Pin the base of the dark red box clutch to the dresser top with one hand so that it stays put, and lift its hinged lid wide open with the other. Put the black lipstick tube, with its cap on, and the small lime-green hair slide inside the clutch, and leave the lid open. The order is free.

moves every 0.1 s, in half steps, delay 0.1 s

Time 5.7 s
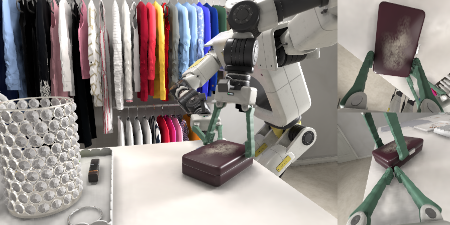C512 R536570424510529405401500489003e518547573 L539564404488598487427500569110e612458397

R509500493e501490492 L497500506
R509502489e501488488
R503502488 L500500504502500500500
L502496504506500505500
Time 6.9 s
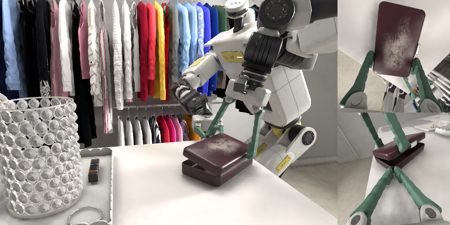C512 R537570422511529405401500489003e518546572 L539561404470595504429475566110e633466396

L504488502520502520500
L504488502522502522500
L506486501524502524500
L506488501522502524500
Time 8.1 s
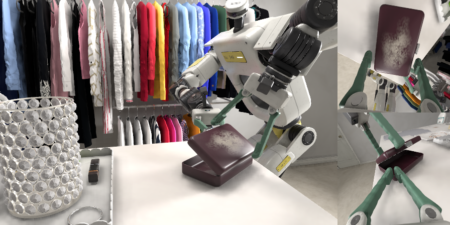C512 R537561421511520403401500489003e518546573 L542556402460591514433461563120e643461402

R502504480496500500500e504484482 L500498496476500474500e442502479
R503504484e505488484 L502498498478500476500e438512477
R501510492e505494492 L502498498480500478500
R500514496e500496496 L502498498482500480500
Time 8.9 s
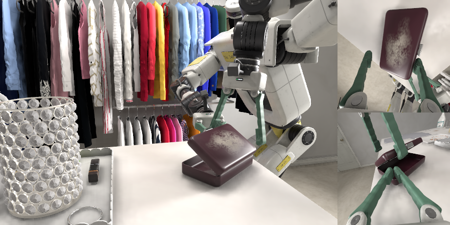C512 R538563418511516402401500489001e519544570 L542554401491598484427504568120e615450401

L511474489473500470500
L517466483474500474500
L526462476482500480500
L537464465491500489500
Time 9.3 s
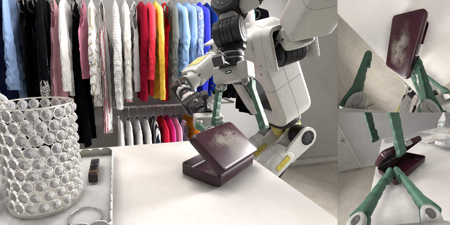C512 R538563418511516402401500489001e519544569 L545547399508594468430529566121e599436411

R498510502 L544468460e541486508
L544474458e551478514
L542478457e549478516
R496510502 L542484457e550492506
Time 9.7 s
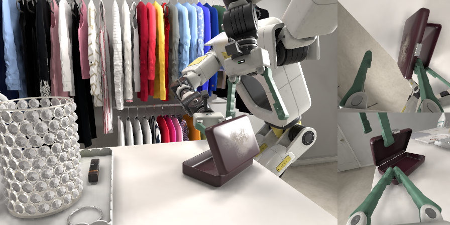C512 R538563418511516402401500489000e519544570 L554541390510594467431530565120e609432413

L544492458
L542500459
L535504465
L526506474
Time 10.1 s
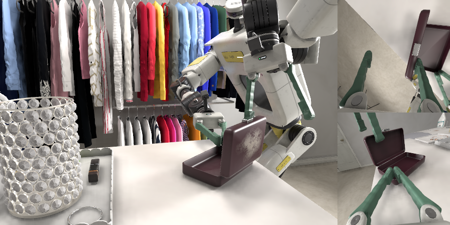C512 R538563418511517402401500489000e519544570 L563540382510594467431530565120e619435412

L518504481
L511502491
L502502496
hold
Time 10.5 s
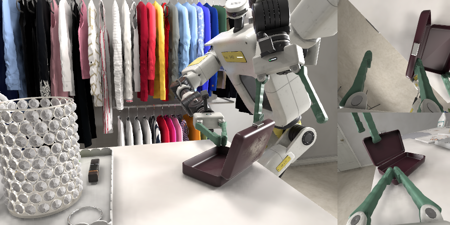C512 R538563418511517402401500489000e519544570 L565541380510594467431531565120e622436411

hold
L500500500
hold
R496504502 L498498502
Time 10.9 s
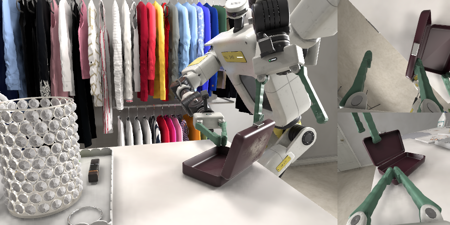C512 R538563418511517402401500489000e519544570 L565541380510594467431531565120e622436411

R496492504 L493490507
R495482508 L489484511
R499480512 L491482511
R498486522502500500500 L487480513500500500495
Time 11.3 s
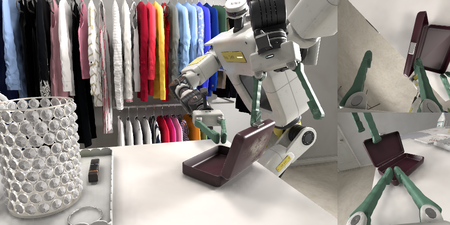C512 R538560419511517402401500489003e517543571 L564538381510594466431531565120e621434413

R495484536504500500500 L474474524502500504500
R489478553510500501500 L454472540501500508481
R483472575516500501500 L435474557503502510500
R480468589522500502500 L424486566505502514475
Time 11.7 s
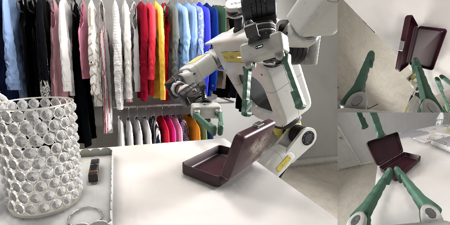C512 R536555430510524403401500490003e508540580 L555533389505594467430527566101e617430416

R477468598528498502500 L422508570504502518500
R477468600530498505500 L428534564506502521471
R477468600532498505500 L437564555506502521500
R478470592530500503500 L444584547506500521472
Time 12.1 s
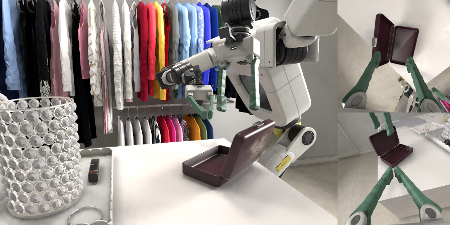C512 R531548452509543410401499489003e496527591 L539539403492595470428515567064e609432413

R479476578526500502500 L450598542506502521500
R485484561522498502500 L457600534506502521480
R493488540516498501500 L466594525505502516500
R496494522510500501500 L477578514503500512496
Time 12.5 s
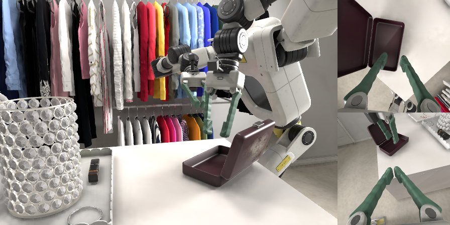C512 R528544466509556417401499489003e490515596 L530559411480595474427503568036e599443406

R499498510 L485560507
L492542501502500504500
R500500500 L496526500
L498514498500502502466
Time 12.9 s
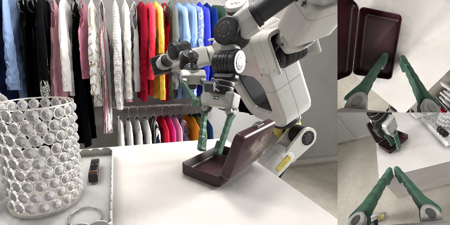C512 R527544467509557418401500489003e490514596 L528569411477594475427501568034e595449403

hold
hold
L500500500
hold
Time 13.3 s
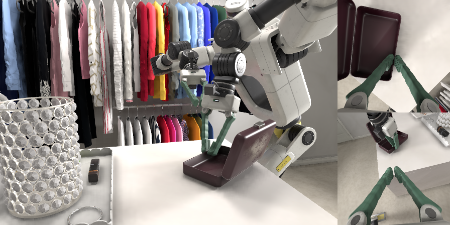C512 R527544467509557419401500489003e490514596 L527570411477594475427500569002e595449403

hold
hold
hold
L504500496500504500500
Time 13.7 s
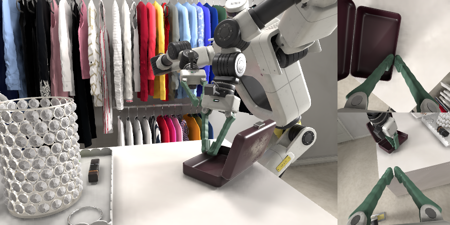C512 R527544467509557419401500489003e490514596 L527570411477594475427500569002e595449403

L509500491500512500500
L514500483500520500500
L518500479500526500500
L520500478500528500500
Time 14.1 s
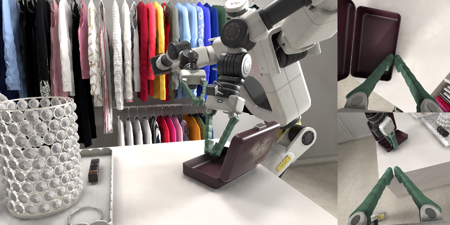C512 R527544467509557419401500489003e490514596 L530570408473594478437500578002e605454399

L520500478500528500500
L518500475500528500500
L518500477500528500500
L516500481500522500500
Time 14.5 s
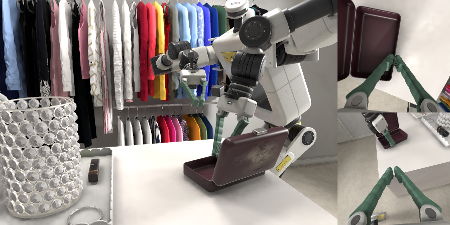C512 R527544467509557419401500489003e490514596 L534570403469594485456499590002e620462396

L511500487498516500522
L505500492
L500500498500502500500
hold
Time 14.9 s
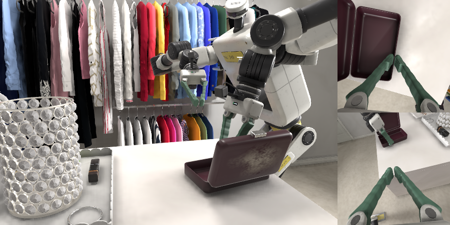C512 R527544467509557419401500489003e490514596 L535570402468594487462500593014e624462396

hold
L502500500
hold
hold
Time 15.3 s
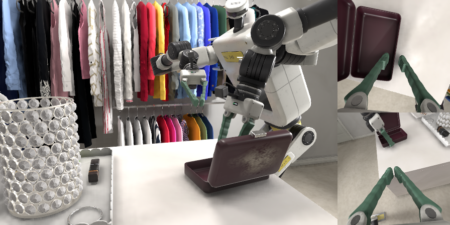C512 R528544467509557419401500489003e490514596 L536570402468594487462500593028e624462396

hold
L500490500
L500480500498502500500
L486468501492504501500
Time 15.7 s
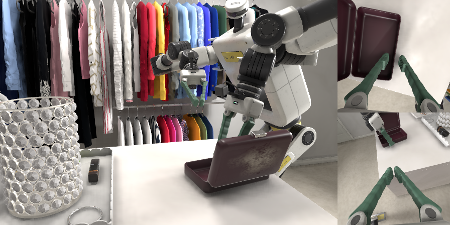C512 R527544467509557419401500489003e490514596 L536568402468594487463500593028e625461397

L466460501486508501503
L448466499480512502500
R498500500 L436474498476514504500e429472508
L428480500474516504500e419468513
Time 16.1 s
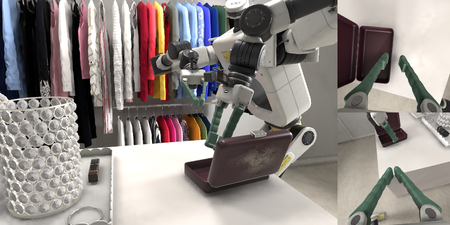C512 R527544467509557419401499489003e490513596 L526561402465591477470513595031e614455398

L408482500473522506500e412468516
L386484500477530510500e414478519
L372488499489536513500
L366494498503542516503
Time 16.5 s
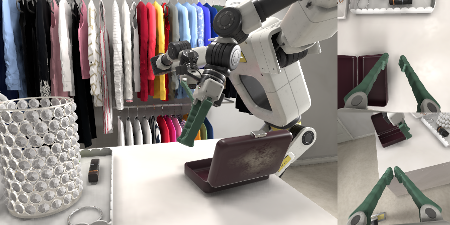C512 R527544467509557419401500489003e490513596 L503557402455584471488526596031e596450402

L366496498515546517500
R502500498 L366496498521548518504
L372494499523546518500
L378494499523544518500
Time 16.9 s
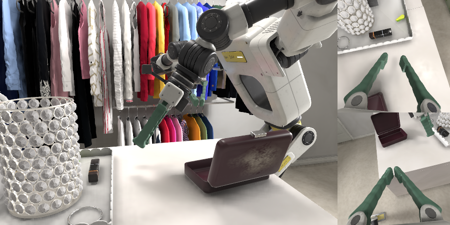C512 R528544467508557419401499489003e490513596 L474557402441581500519514597035e587459400

L390494498521542518500
L406498498519536516500
L414498497517532514500
L420500499515528511500
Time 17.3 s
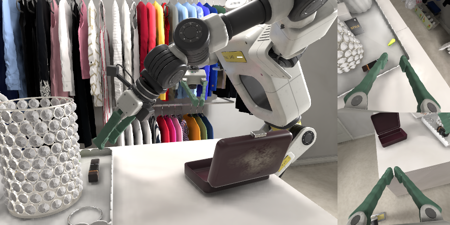C512 R528544467508557419401499489003e490513596 L452557403438573527544504590035e570469402

L428506500513524511500
L442512501509520509500
L466514501505512506500
L484510501
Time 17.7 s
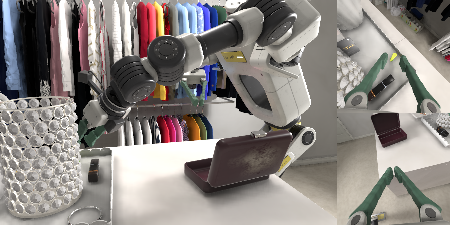C512 R527544467509557419401500489003e490513596 L440560403440568542557499582035e557482407

hold
hold
hold
hold
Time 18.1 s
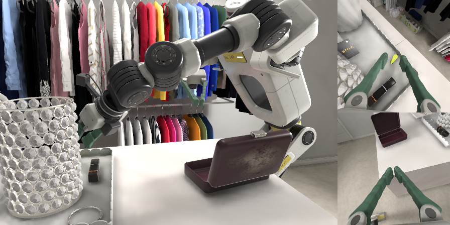C512 R528544467509557419401500489003e490513596 L439560404439567542556500583035e556483407

hold
L498504502
L496510502
L492522503
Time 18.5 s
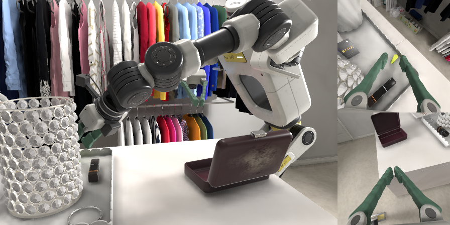C512 R528544467509557419401500489003e490513596 L439561404439567542556500583035e556484407

L490532505
L487538509
L487534509
L489524507
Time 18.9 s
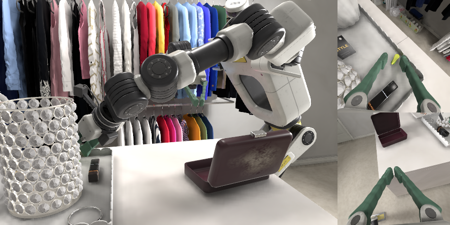C512 R527544467509557419401500489003e490513596 L436568405439567542557500582035e552489409

L494514503500500500480
L498510502
L498510502500500500471
hold
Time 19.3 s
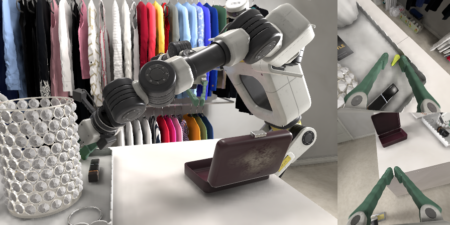C512 R528544467508557419401499489003e490513596 L436569406439567542557500582020e551491410

L498510500
hold
L500506498
L504498496
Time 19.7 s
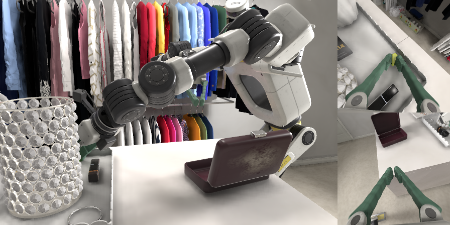C512 R528544467509557419401499489003e490513596 L436569406439567542557500582010e551491410

L508486495
L515468491
L515450489
L515454489
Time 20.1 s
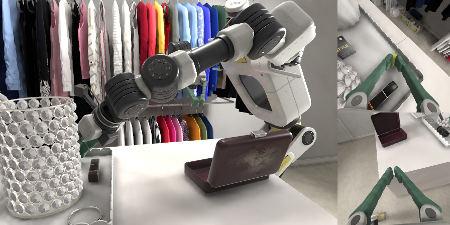C512 R527544467509557419401500489003e490513596 L438563404439567542556500583007e555486408

L510470495
L504486496
hold
hold
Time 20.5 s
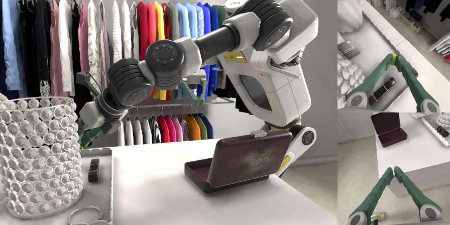C512 R527544467509557419401500489003e490513596 L439559403439567542556500583007e556483407

hold
L510496499500496500500
L522492496500492498500
L549486490501484494500
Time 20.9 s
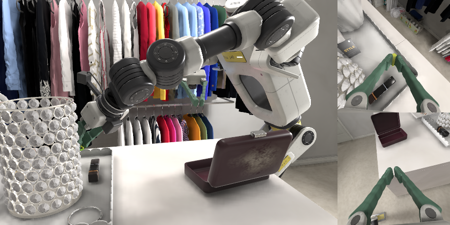C512 R527544467509557419401500489003e490513596 L442558403438567540554500584007e559480406

L571482486501476492500e585448465
L592480484499470492500e616462454
L606480483499466490500e631488451
L614478482499464486500e634506457
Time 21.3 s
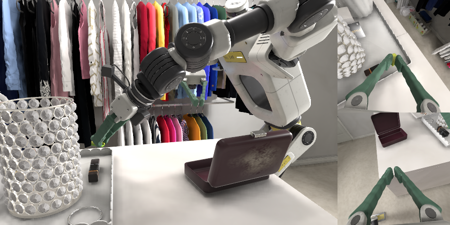C512 R527544467509557418401500489003e490513596 L460554399434571526534498594007e583473396

L620482478499462484500e629518467
L622486478499460486500e622526476
L624494479499460486500e612540484
L624506479501460484500e597560488
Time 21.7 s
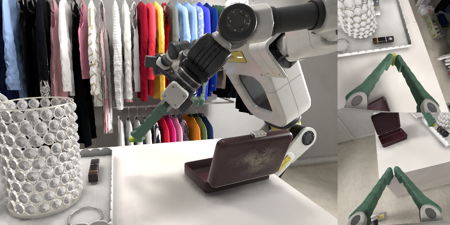C512 R528544467509557419401500489003e490514596 L486551395436577506505496600007e610480390

L622514476501458484500e581576495
L622518476499458484500
L622520476499458484500
L610524477499462486500
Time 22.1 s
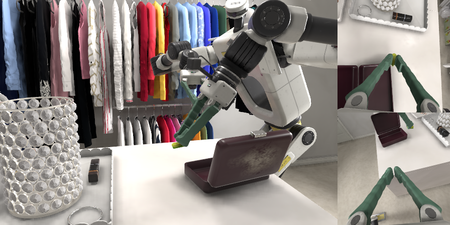C512 R527544467509557419401500489003e490514596 L512554390444582488475497597007e626500390

L594532480499468486500e529550509
L564540481499476488500e522520506
L535548485501484492500e518496504
L511548489500490496500e512490501
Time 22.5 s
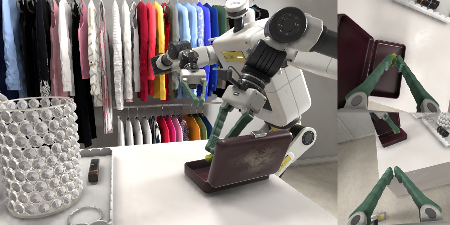C512 R528544467509557419401500489003e490513596 L527562387452585479458499591007e632509392

L499546492e500496500
L492532495
L494522497500500500518
hold
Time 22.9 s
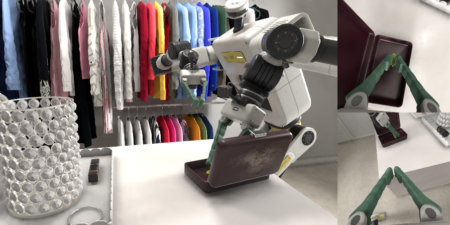C512 R527544467509557419401500489003e490514596 L526569386453586478457500590007e632508392

hold
hold
hold
hold
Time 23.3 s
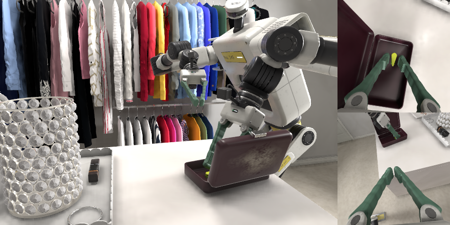C512 R528544467509557419401500489003e490514596 L526570386453586478457500590025e633508392

L502490500
L504480502
L504464504
L497454506500502500509
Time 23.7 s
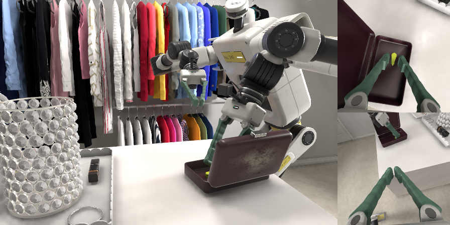C512 R528544467509557419401500489003e490514596 L526565386453585478457500590025e632508392

L473452506498502500500
L445460505496502502522
L409474502492504503500
L388488498492506505520
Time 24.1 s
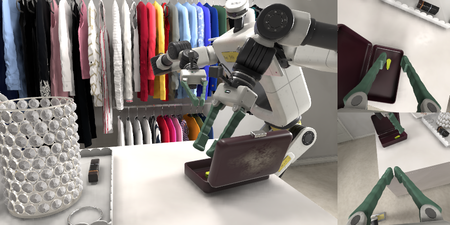C512 R528544467509557419401499489003e490514596 L515557387451584476458502591048e623494390

L376496499492508505500
L372498499493508507523e397420511
L369498501497512510500e400448515
L369500503499516510525e408468518
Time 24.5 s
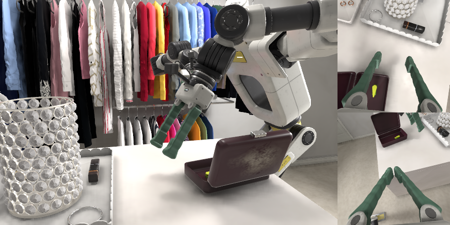C512 R527544467509557419401499489003e490513596 L488556387447581475464505593079e600475392

L371500503501518510500e410484520
L377504503503518510516e420494521
L398510501503516510500
L424514499503512508500
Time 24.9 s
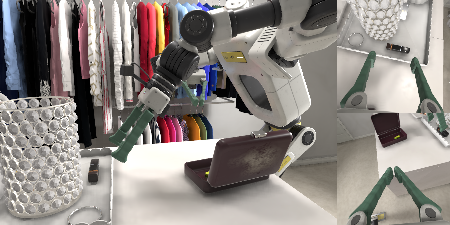C512 R527544467509557419401500489003e490513596 L463557388440578484476502597103e580472397

L454514498501506506500
L478512498
L492506499500502504500
hold
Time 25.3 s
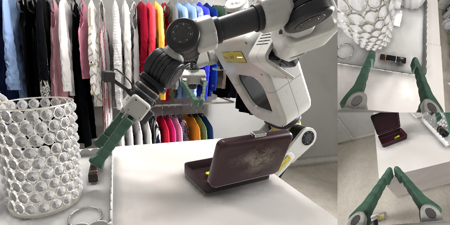C512 R527544467509557419401500489003e490513596 L456560388437577486479500598103e575474399

hold
L498508498
L494518497
L490532497
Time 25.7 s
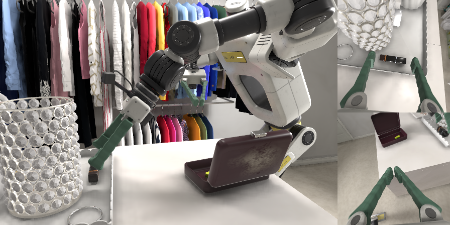C512 R528544467509557419401500489003e490514596 L455562388437576486479500598103e575475399

L486540497
L488536497
L492524497500502500490
hold
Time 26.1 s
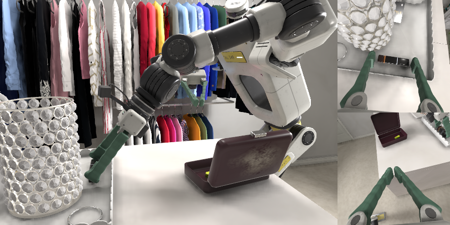C512 R527544467509557419401500489003e490513596 L453569387437577487480500598103e571478400

L500502500500500500500
hold
hold
hold
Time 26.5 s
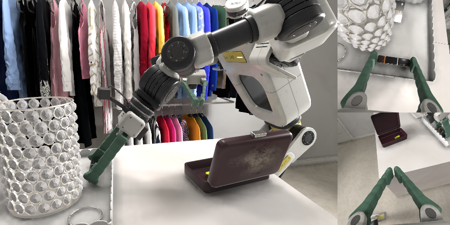C512 R527544467509557419401500489003e490514596 L453569387437577487480500598093e571478400

L500500500500500500487
hold
hold
hold
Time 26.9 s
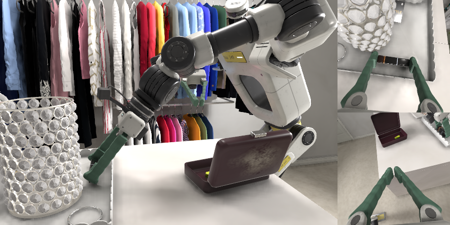C512 R527544467509557419401500489003e490514596 L453569387437577487480500598088e571478400

hold
hold
hold
hold
